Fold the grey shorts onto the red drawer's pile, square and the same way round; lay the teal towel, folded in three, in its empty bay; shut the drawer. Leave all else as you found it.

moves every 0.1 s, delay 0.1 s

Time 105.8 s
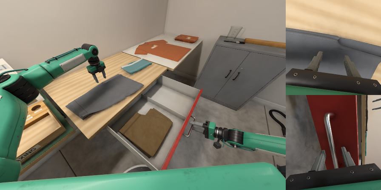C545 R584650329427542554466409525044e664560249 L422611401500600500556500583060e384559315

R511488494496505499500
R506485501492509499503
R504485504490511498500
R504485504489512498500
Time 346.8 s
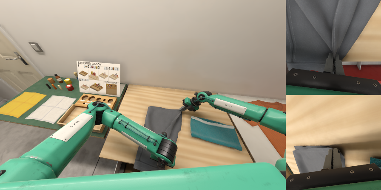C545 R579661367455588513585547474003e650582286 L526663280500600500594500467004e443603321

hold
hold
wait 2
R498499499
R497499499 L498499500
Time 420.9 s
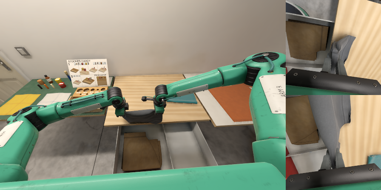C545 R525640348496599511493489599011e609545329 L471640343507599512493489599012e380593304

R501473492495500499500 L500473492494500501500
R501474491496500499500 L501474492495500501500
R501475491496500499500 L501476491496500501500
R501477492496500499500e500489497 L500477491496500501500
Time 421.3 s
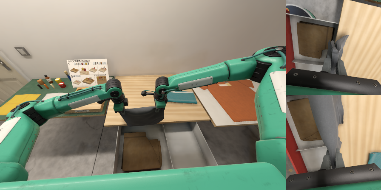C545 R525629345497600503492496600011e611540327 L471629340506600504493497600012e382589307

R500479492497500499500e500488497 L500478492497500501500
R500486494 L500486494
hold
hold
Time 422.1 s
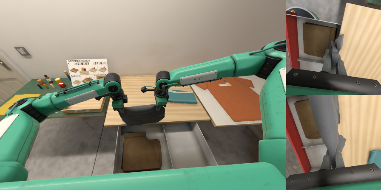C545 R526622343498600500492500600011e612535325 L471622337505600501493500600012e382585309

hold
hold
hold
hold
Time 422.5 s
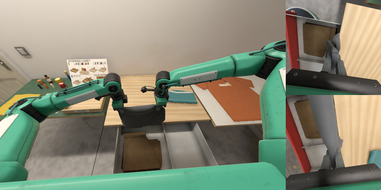C545 R526622343498600500492500600011e612535325 L471622337505600501493500600012e382585309

hold
hold
hold
hold
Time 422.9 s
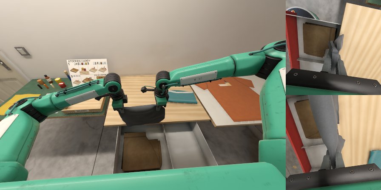C545 R525622343498600500492500600011e612535325 L471622337505600501493500600012e382585309

hold
hold
hold
hold
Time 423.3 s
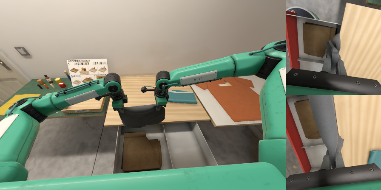C545 R525622343498600500492500600011e612535325 L471622337505600501493500600012e382585309

hold
hold
hold
hold
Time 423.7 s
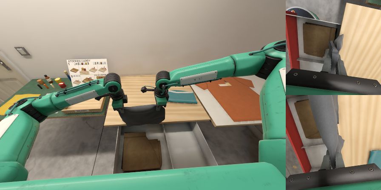C545 R525622343498600500492500600011e612535325 L471622337505600501493500600012e382585309

hold
hold
hold
hold
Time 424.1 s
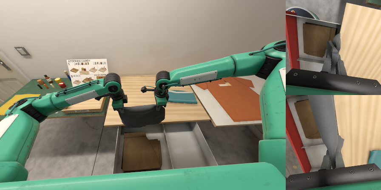C545 R525622343498600500492500600011e612535325 L471622337505600501493500600012e382585309

hold
hold
hold
hold
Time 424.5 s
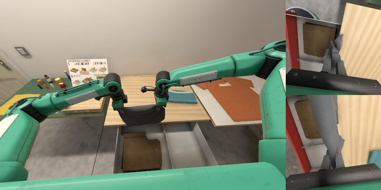C545 R526622343498600500492500600011e612535325 L471622337505600501493500600012e382585309

hold
hold
hold
hold
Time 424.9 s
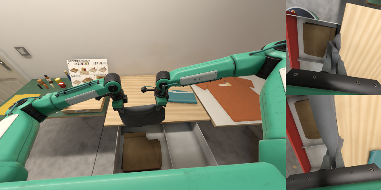C545 R526622343498600500492500600011e612535325 L471622337505600501493500600012e382585309

hold
hold
hold
hold
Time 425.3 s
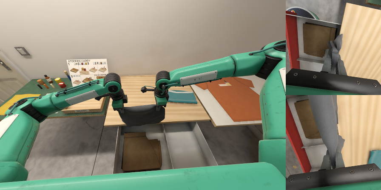C545 R526622343498600500492500600011e612535325 L471622337505600501493500600012e382585309

hold
hold
hold
R501499490 L500499489
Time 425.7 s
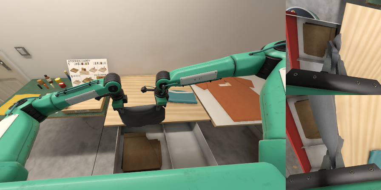C545 R526622343498600500492500600011e612535325 L471622337505600501493500600012e382585309

R501499481 L500499480
R501499479 L500500478
R501500481 L499501481
R500505485 L499505485
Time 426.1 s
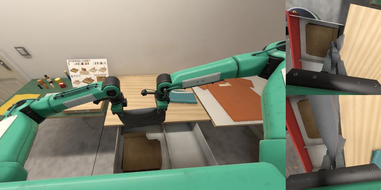C545 R526622336498600500492500600011e613535325 L472623331505600501493499600012e381586308

R500511488 L499510488
R500515490 L500515491
R500517492 L500518493
R499518495e495508505 L500518495
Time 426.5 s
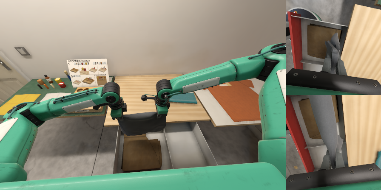C545 R526628332499600500493500600011e612537326 L471628326505600501493500600012e380589306

R499517498 L499517498
R499516500 L499516500
R500516501 L499516501
R500517503 L499516503
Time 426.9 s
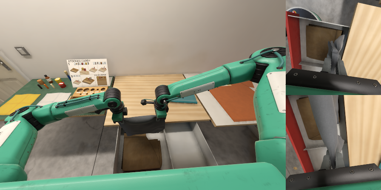C545 R525635331499600500492500600011e610541328 L471635326505600500493500600012e380592304

R500516504 L499515505
R500509503 L500510503
hold
R500499499
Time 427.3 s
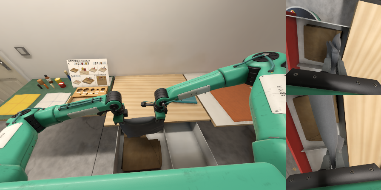C545 R525641333499600500492500600011e609545329 L471641328505600500493500600012e379595302

hold
hold
hold
hold
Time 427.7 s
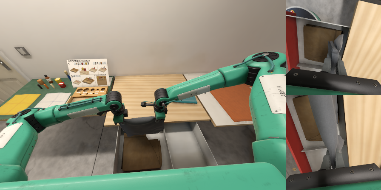C545 R525641333498600500492500600011e609545329 L471641328505600501493500600012e379595302

L500498499
hold
hold
hold
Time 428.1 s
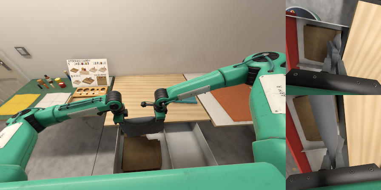C545 R525641333498600500492500600011e609545329 L471641328505600501493500600012e379595302

hold
hold
hold
hold
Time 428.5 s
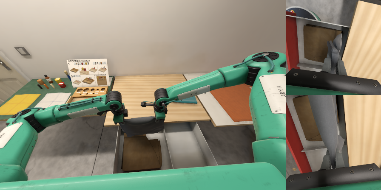C545 R525641333498600500492500600011e609545329 L471641328505600501493500600012e379595302

hold
hold
hold
hold
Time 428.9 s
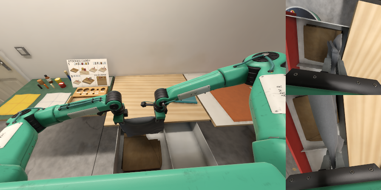C545 R525641333498600500492500600011e609545329 L471641328505600501493500600012e379595302

hold
hold
hold
hold
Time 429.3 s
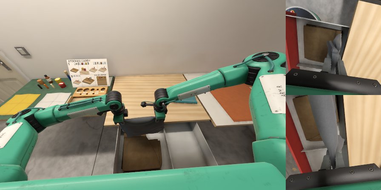C545 R525641333498600500492500600011e609545329 L471641328505600501493500600012e379595302

hold
hold
hold
hold
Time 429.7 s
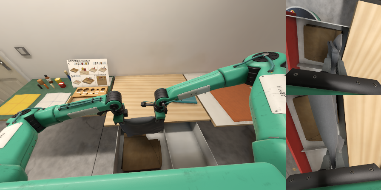C545 R525641333498600500492500600011e609545329 L471641328505600501493500600012e379595302

hold
R500504504502500500500 L499504504502500501500
R500511508505500501500 L499511509505500501500e499501499
R499517511507500501500 L499516511507500500500e499503497
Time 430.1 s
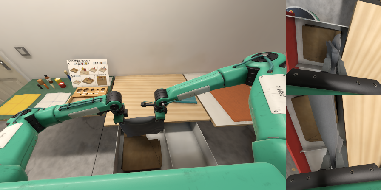C545 R525642335498600502492498600011e609545329 L471642329504600502493498600012e380595303

R499520511508500500500 L500519511508500500500e499506496
R499524511509500500500 L500524510509500501500e500510495
R500528509510500501500 L499528509510500501500e501512494
R501529500509500501500 L500529501509499501500
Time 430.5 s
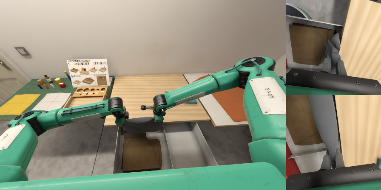C545 R525652339498599513492487599011e607550331 L471652334504599514494486599012e380598301

R501527490508500501500 L501527491508499500500
R501528479507500501500e494525503 L502528479507500500500e499509492
R502529471505500500500 L502530470505500500500e498518485
R503527466503500500500 L502527467
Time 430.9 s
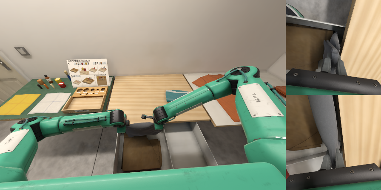C545 R525665334496597524493476597011e605560332 L471665329503597525493475597012e379603297

R503524466e502536495 L502524466
R502521468e507540491 L502521468
R503520470e504534492 L503521470
R503520472 L503520472
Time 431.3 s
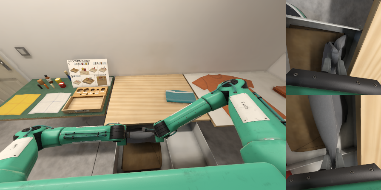C545 R526675321496597525493475596011e605575331 L472675316503597526493474596012e379611290

R502521474 L502521474
R501522476 L501522476
R501522477 L501522478
R502522477499500500500 L502522477499500500500
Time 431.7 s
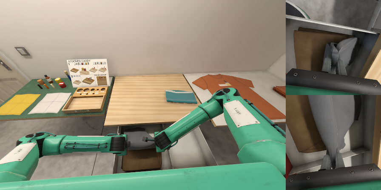C545 R527685311496597525493475596011e604586328 L473684305503597526493474596012e380617285

R502522476498500500500 L502523476498500500500
R502525474497500500500e502529486 L502525474497500500500
R502527472496500500500e504532483 L502527472496500500500
R503527472495500500500 L502527472494500500500
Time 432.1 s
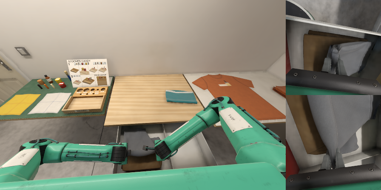C545 R528695301497598522493478597011e603597324 L474695295503597523493478597012e381623280

R502524475494500500500 L502524475493500500500
R501519480494500500500 L502519480494500499500
R501515485494500499500 L501515485495501499500
R501510489495500499500 L500511489495501500500
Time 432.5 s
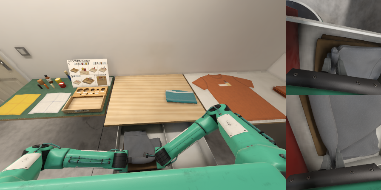C545 R528705291497599514493486599011e603606320 L474705286504599514493486599012e382627276

R501507492496500500500 L500508492495500500500
R500503496497500500500
R500501498
hold
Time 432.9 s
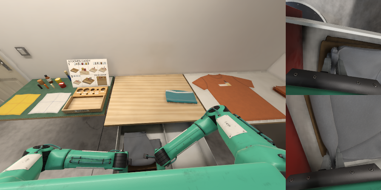C545 R528707289498600508493491599011e603608319 L474707284504599509493491599012e383628275

hold
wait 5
R501499497499500500510 L500500496499500500510
R501499494498500500523 L501500494497500500522
R501499491496500500500 L501499492495500500500e501497504
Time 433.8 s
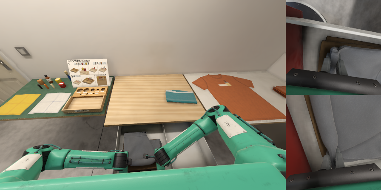C545 R529707289498600508493492599014e603608319 L474707283504600509493491599023e383628275

R500499490494500500508e504500498 L501498491494500499508e500496505
R501498488491500499500e504499499 L501498488491500499500
R501496485489500499500 L501497485489500500500
R501494484488500499500 L501495484488500500500
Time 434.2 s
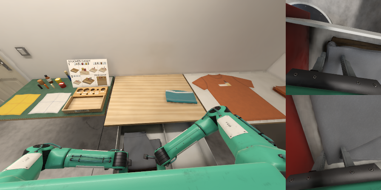C545 R529707285498600499493501600042e604608318 L475707279505600500493501600042e383627276

R501493485488500499500 L501493484489500499500
R501490488491500499500 L500490488491500499500
R501485492494500500503 L500485493494500499500
R500476498499500500500 L500476499499501500500
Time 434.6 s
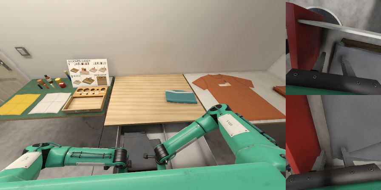C545 R529704279500599484493516598042e604606319 L475704274506599484493516598042e382627277

R500468504503500500500e505482507 L500468503503500500500
R500463507506500500500e505480508 L500463506506500501500
R500464508508500501500e505481507 L499464508508500501500
R499477505506500501500e503490504 L499477505506500501500
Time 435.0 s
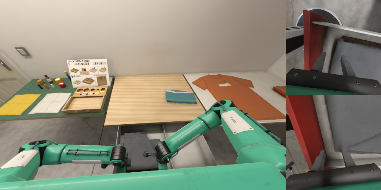C545 R529692280499599486493514599045e606599322 L475692275506599486493514599042e380623279

L499491501
R500499499
hold
hold
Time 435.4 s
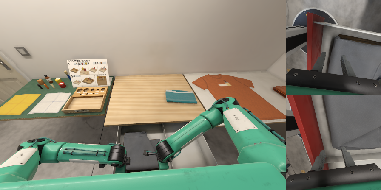C545 R529686281498600491493509599045e607597323 L475686276505600492493509599042e380622280

hold
L501500499
hold
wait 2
R511487512502505499503
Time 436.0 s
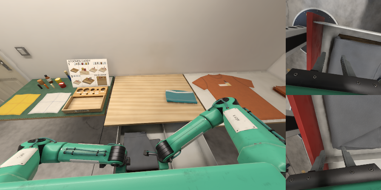C545 R529686281499600491493509599045e607597323 L475686276505600491493509599042e380622281

R521474524503509499506
R527469531504511499500
R526472531504512499504
R525476532504512499500e531468488
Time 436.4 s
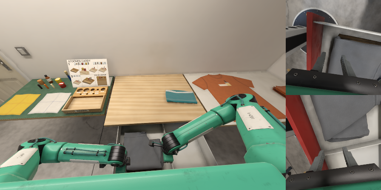C545 R537676292499600495505505600055e617588320 L475686276505600491493509599042e380622280

R524479533504512499504
R523484535503512500500
R523488536502513501504
R523489537502514502500
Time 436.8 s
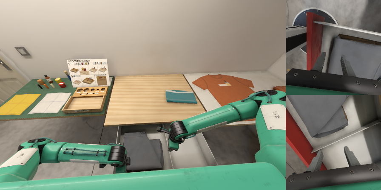C545 R547669306499600500523500597063e631576314 L475686276505600491493509599042e380622280

R522489539503514503504e522483480
R522491540503514503500e519485482
R521491541503514503504e515489484
R521492541502514503500e512491487
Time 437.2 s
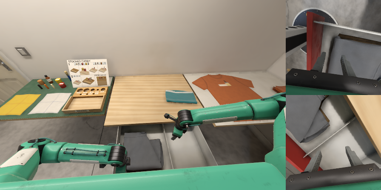C545 R557665323495600504543498590071e640569305 L475687276505600492493509599042e380622280

R521492543502515503504e508491491
R521493544503515503500
R520493544503514503504
R520494543503514503500
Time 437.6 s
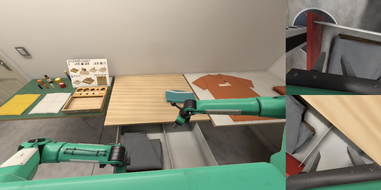C545 R566662342491599509561498579079e644566300 L475686276505600491493509599042e380622280

R519494544503514503504
R519496544502514503500e497499504
R518497544502514503504e495499507
R518498544503515503500e493501509
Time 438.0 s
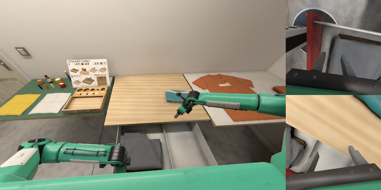C545 R574661361489598513576500565087e645566300 L475687276505600492493509599042e380622280

R517498545504515502503e492503510
R518499546504515501500e489504513
R518501548504515501504e487504515
R518502549504515501500e484505518
